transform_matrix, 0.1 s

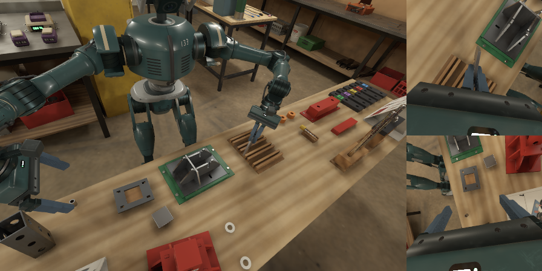R 527 -377 211, -5 48 -87, 100 8 -1, 110. L 481 220 118, 26 -41 -88, -85 -52 0, 6. Base. Camera 851 -211 651, -60 34 -72, 40 91 10
right matrix: -0.069 0.996 -0.050 0.527 0.872 0.085 0.483 -0.377 0.485 -0.011 -0.874 0.211; gripper: 0.110
left matrix: 0.457 -0.851 0.257 0.481 -0.747 -0.524 -0.409 0.220 0.483 -0.005 -0.876 0.118; gripper: 0.006
base: 0.000 0.000 0.000

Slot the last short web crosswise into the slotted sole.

right matrix: -0.069 0.996 -0.050 0.526 0.872 0.085 0.483 -0.378 0.485 -0.010 -0.874 0.211
left matrix: 0.583 -0.747 0.318 0.480 -0.653 -0.664 -0.363 0.192 0.483 0.004 -0.876 0.128; gripper: 0.000
